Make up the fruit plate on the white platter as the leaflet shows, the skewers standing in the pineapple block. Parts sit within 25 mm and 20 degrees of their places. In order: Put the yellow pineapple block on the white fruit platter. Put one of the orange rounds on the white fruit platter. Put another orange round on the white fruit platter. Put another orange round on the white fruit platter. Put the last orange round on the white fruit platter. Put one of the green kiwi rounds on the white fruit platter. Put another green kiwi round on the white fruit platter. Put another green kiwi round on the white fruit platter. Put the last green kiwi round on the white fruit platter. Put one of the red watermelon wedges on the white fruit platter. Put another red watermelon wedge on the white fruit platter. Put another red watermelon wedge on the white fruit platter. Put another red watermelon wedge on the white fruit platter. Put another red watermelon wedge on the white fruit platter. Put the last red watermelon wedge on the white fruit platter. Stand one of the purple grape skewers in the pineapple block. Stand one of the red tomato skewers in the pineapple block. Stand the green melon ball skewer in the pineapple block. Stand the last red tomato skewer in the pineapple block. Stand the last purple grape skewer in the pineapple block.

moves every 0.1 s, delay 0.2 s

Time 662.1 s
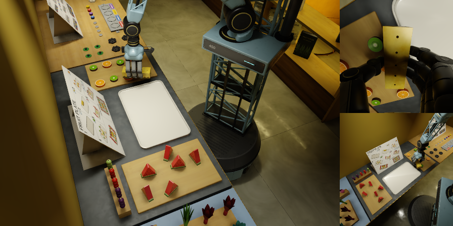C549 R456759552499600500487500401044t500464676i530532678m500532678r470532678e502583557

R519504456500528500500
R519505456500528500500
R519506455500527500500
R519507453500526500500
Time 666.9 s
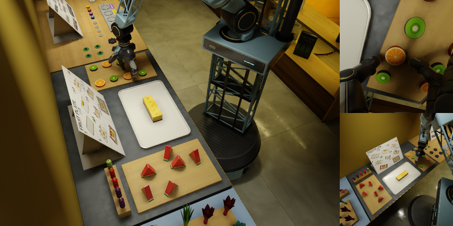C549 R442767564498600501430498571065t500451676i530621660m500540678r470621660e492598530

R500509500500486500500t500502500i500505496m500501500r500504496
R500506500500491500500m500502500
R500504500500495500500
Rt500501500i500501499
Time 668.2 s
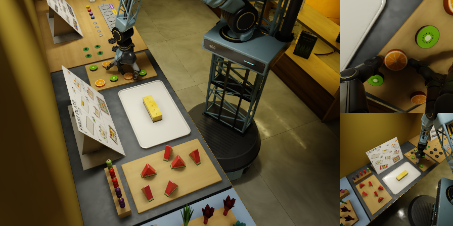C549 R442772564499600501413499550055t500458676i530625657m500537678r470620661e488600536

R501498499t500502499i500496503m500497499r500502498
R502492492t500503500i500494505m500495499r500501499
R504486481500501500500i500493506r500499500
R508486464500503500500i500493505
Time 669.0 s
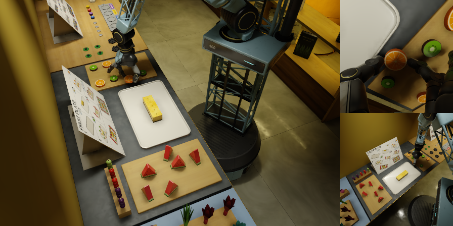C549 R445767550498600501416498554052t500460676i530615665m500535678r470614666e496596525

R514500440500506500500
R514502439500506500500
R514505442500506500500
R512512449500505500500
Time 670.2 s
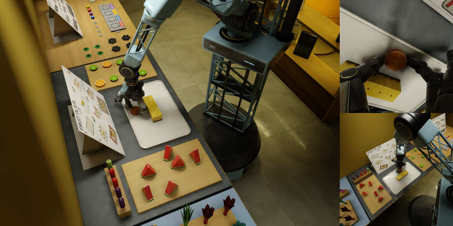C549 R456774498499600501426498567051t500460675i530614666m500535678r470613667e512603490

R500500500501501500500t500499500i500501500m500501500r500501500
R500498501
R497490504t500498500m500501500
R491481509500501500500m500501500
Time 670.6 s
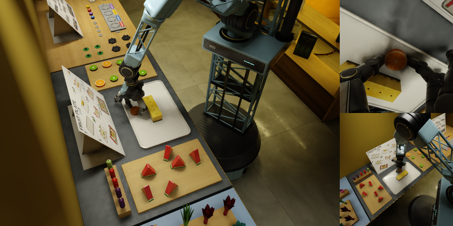C549 R456774498499600501426498568052t500460676i530613666m500536678r470614666e512603490

R477480521500504500500t500496500m500503500e498494508
R464485534500507500500t500494500i500505496m500507500r500507495e486502512
R456490541500509500500t500496500i500505496e478507515
R455493543500510500500i500505496r500510492e475511516
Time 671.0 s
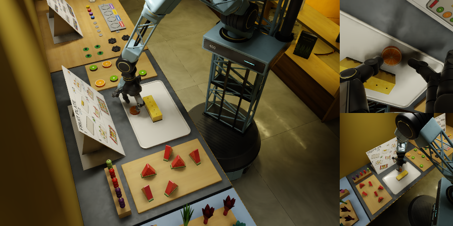C549 R452767503498600502428498570056t500458676i530614666m500537678r470612667e513601491

R455494542500510500500i500505496r500507494e473514516
R454496542500511500500i500505495r500506495e473516517
R454497543500511501500i500505495e472518518
R455499543500510501500i500505496
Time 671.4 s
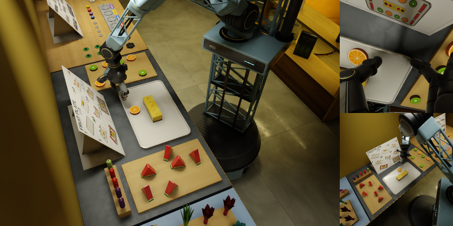C549 R432764521499600502439498579065t500455675i530620662m500543678r470621660e503605498

R457500541500509501500i500503497
R461504538500508500500i500505496
R471507528500505501500i500502498
R482509517500503501500
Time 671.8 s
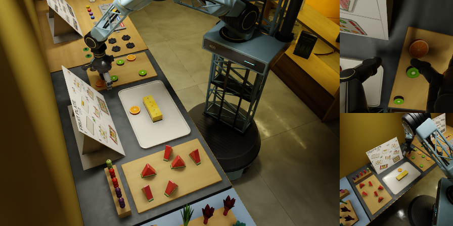C549 R413763540500600502452498588065t500455675i530623659m500543678r470624658e490614507

R492506507
hold
hold
hold
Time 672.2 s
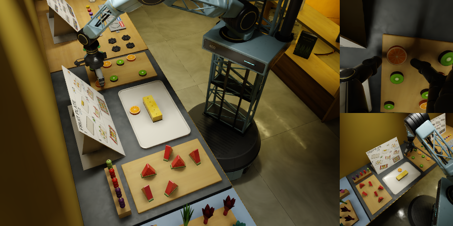C549 R404766548500600501457499590065t500455675i530624657m500543678r470624658e483620512

R500508501t500501500m500498500
R500514502t500505500m500495500
R500515502
R500511501m500495500
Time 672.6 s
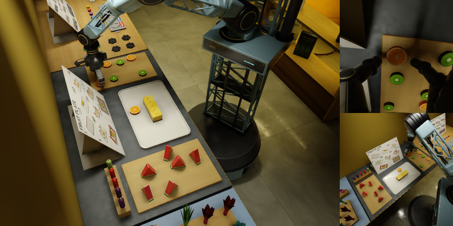C549 R404767549499600502457498590065t500455675i530624657m500543678r470624658e483621512

R500506500t500505500m500495500
Rm500495500
Rt500501500m500495500
Rm500498500
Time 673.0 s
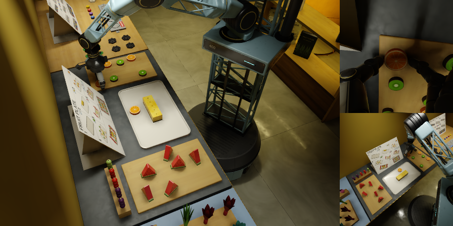C549 R404772549499600502457498590055t500459676i530624657m500538678r470624658e481624513

R500499500t500502500i500496503m500496499r500498501
R501497500t500503500i500493506r500496503
R507490499i500493506r500496503
R516482498i500494505r500499501e513482493
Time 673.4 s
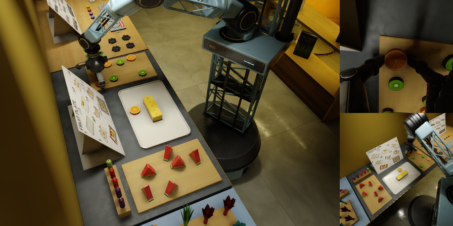C549 R404772549499600502457498590053t500460676i530622659m500536678r470622660e481624512

R534480496i500495504
R550484494
R560490494
R563494493
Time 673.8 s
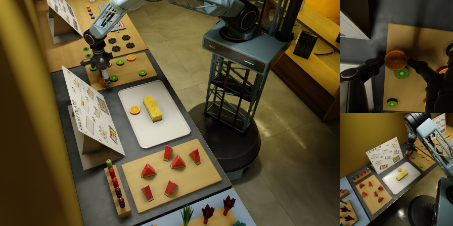C549 R414766548499600501457498590052t500460676i530616665m500536678r470617663e487616510

R563497493501501499500
R563499492
R563500491
R563501489e522477504
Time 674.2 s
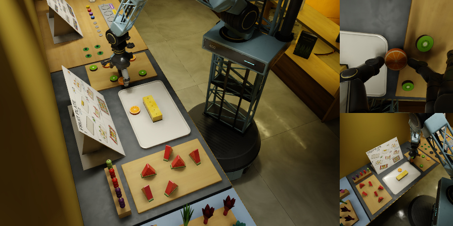C549 R441763544498600502458497591052t500460676i530614666m500536678r470618663e499601510

R562501487e521479504
R560501483e521481504
R558500477e520483503
R555501471499501499500e519486499
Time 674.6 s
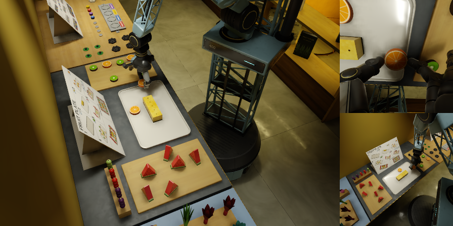C549 R469764539498600502458497591052t500460676i530614666m500536678r470619662e508590512

R548501462e521491489
R540502454500500499500e524495478
R530504446e523500472
R521507443e519505470
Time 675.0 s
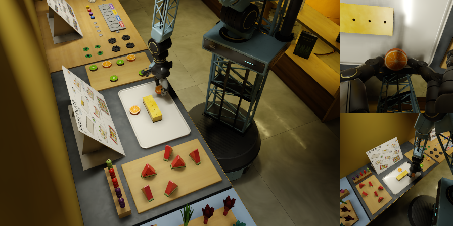C549 R491764525499600502459498591052t500460676i530614666m500536678r470619662e517583512

R514514450e509512472
R511520460e497517478
R507520476e484516493
R502516491
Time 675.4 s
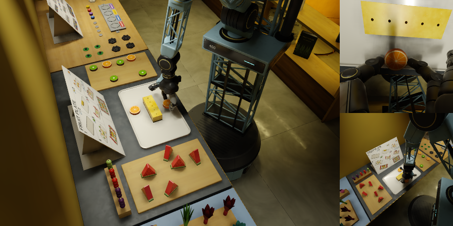C549 R500769502499600503459497591052t500460676i530614666m500536678r470619662e526586499

R499508499
hold
hold
hold
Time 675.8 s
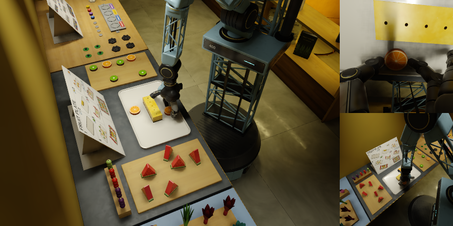C549 R501774498499600502459498591052t500460676i530614666m500536678r470619662e520591497

Ri500499500
R500501501t500501500m500499500
Rt500499500i500501500m500501500
R499499502
R498490505t500498500m500501500
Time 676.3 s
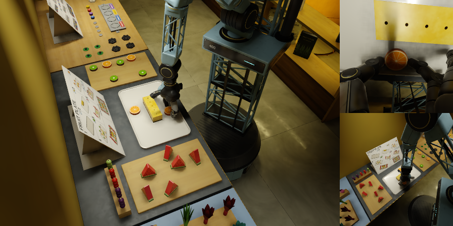C549 R501774498499600501458499591052t500461676i530613666m500536678r470619662e519590498

R494482511500498500500t500498500m500501500
R486482526500494500500t500496500m500503500
R477487542501491500500t500495500i500505496m500506500r500503497
R474492548501489500500i500507494r500505496e481493533
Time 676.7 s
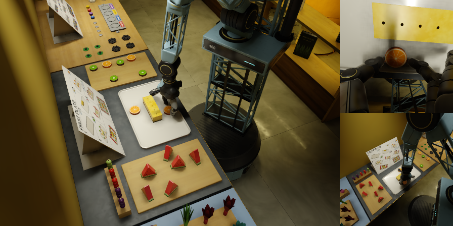C549 R500770500499600501457499590055t500460676i530615665m500538678r470619662e523587499

R475495546500488500500i500507494r500505495e478496536
R476497545500487500500i500506495r500505496e477498537
R475498546500486500500i500504496r500505496
R474498547500485500500
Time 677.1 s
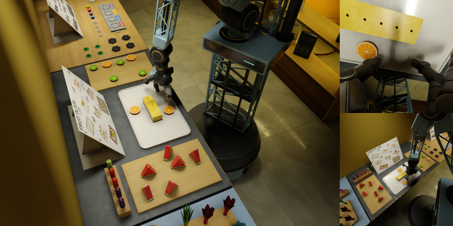C549 R489766519499600501443498582064t500455676i530620661m500543678r470620661e516584513

R474498548500484500500
R473498550501483500500
R472498552501482500500i500501499r500501499
R471498552500481500500
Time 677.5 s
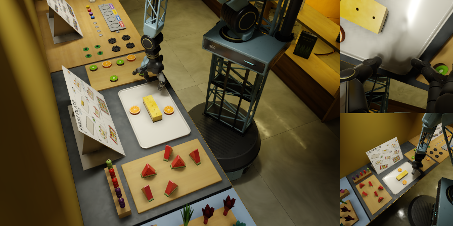C549 R478765539499600501426499567065t500455676i530624658m500543678r470624658e506583531

R471499553500481500500
R471499553500482501500
R471499553500483501500
R470498554500483501500
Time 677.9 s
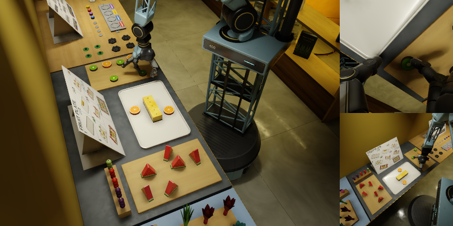C549 R466764562499600501410499543065t500455676i530624657m500543678r470625657e500585549

R471499553500484500500
R472501552501486500500
R473504550501488501500
R476506544500490501500
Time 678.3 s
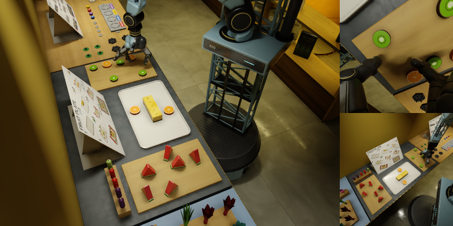C549 R453764586499600500402499518065t500455676i530625657m500543678r470625657e496588567

R483509531500493500500
R490509517
R496505506501499501500
R499501502
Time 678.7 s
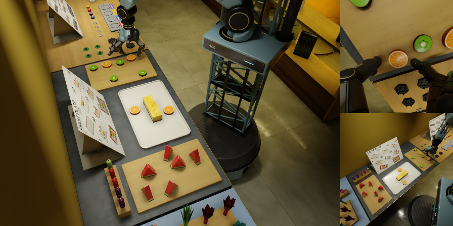C549 R443766605499600500400499502065t500455676i530625657m500543678r470625657e492595580

hold
hold
hold
hold
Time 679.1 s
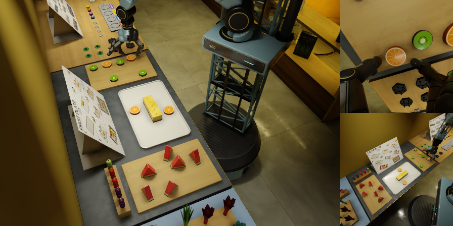C549 R442768606498600500400498501065t500455676i530625657m500543678r470625657e491596581

R500500499
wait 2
R501505500t500501500m500499500
R501511499t500504500m500496500
R500512499t500505500m500495500
R500508500m500495500
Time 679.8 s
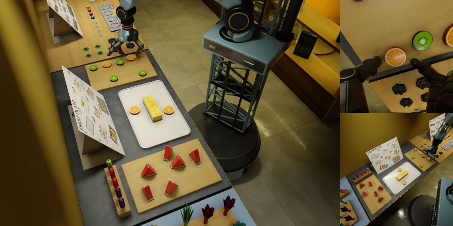C549 R442768606498600500400498501065t500455676i530625657m500543678r470625657e490596581

R501504500t500505500m500495500
Rt500505500m500495500
Rm500495500
R500500500t500500501m500499500
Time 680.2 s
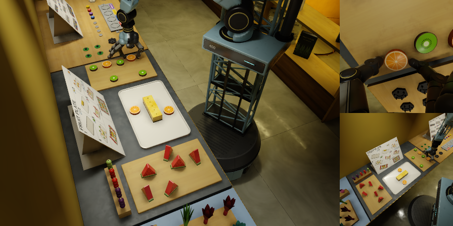C549 R442772606498600500400498501056t500459676i530625657m500538678r470625657e488599582

Rt500502500i500497503m500496499r500497503
R500498499i500496504r500495504
R504493493500501500500t500503499i500495505m500495499r500494505
R509488485500503500500i500493506
R517487471500506500500i500495504r500494504
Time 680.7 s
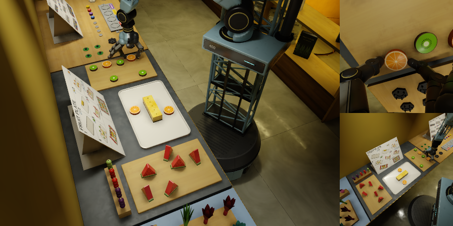C549 R442772606498600500400498501052t500460676i530623658m500536678r470623659e488599582

R525489460500509500500i500498501r500494504
R529493452500511500500i500498501
R530495450500512500500i500497502r500498502
R530496450500514500500
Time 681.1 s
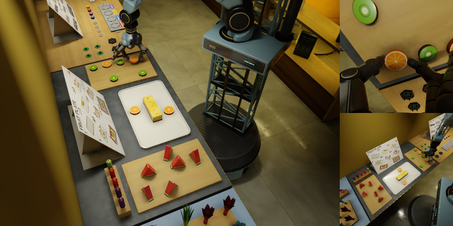C549 R449767594498600500401498510051t500461676i530617664m500536678r470615664e493592574

R530497450500515499500
R530498450500515499500
R530499449500515500500
R530500450499514500500
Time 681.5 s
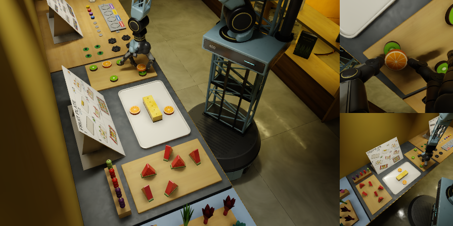C549 R462765572498600501405498530051t500461676i530614665m500536678r470614666e498586558

R530501450499514499500
R530504450500513499500
R529507451500511500500
R526512458499509500500
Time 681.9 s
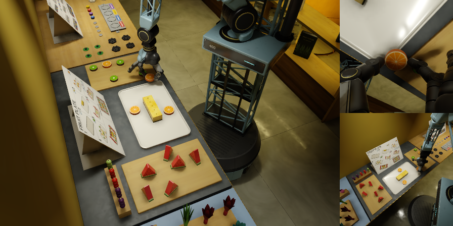C549 R475765550498600501414498551051t500461676i530614666m500536678r470613666e503584542

R520516469499506499500
R510516481
R504513491499501500500
R501507499
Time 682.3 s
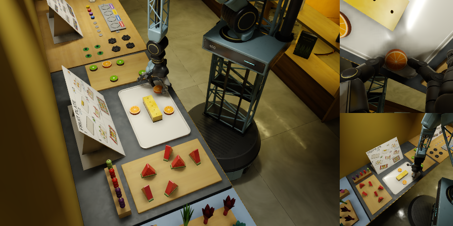C549 R486770532499600502422498563051t500461676i530614666m500536678r470613666e503587530

hold
hold
hold
hold
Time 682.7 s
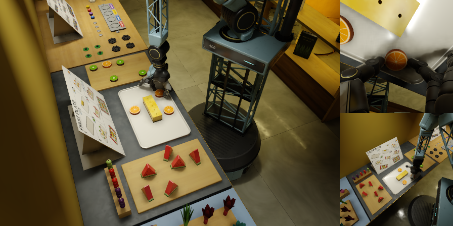C549 R487774530499600501423498564051t500461676i530614666m500536678r470613666e499590532

hold
hold
R499501501
hold
hold
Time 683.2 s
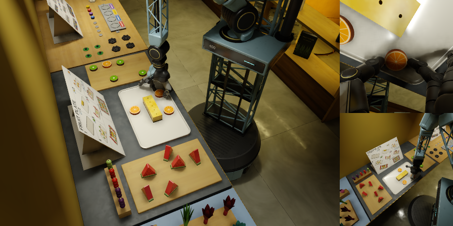C549 R487774530499600501423499564051t500461676i530614666m500536678r470613666e499590532

hold
Rt500502500m500498500
R500500501t500499500m500499500
Rm500501500
R500498500501500500500t500499500m500501500
R498488501501499500500t500499500m500502500
R493478505500497500500t500498500
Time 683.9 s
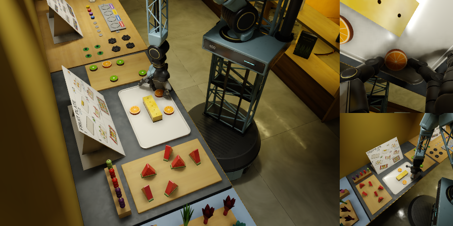C549 R487774530499600501423499564053t500460676i530614666m500536678r470613666e499590533

R478476517500491500500t500495500i500504497m500506500r500504497
R463481527500484500500t500495500i500507495m500506500r500507494e509491503
R455488533500478500500i500509493r500509493
R453493535500474500500m500503500r500508494
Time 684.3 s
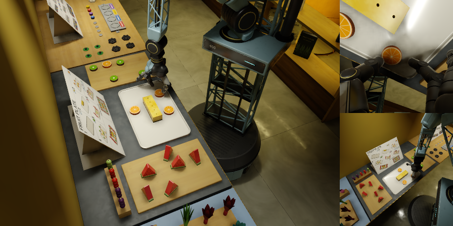C549 R483766534498600501419498559056t500458676i530614665m500538678r470614666e506584530

R454496535501473500500i500504496r500505496
R456499533501473500500r500502498
R459500531500472501500i500502498
R460500530500473501500r500502498
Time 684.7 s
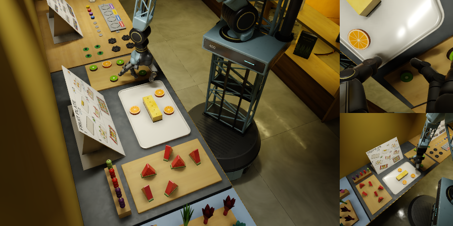C549 R463762549499600500403499525065t500455676i530623659m500543678r470623658e503585538

R460500530500473501500r500503497
R460501529500473500500r500504496
R459500531500473500500
R458501532500473501500
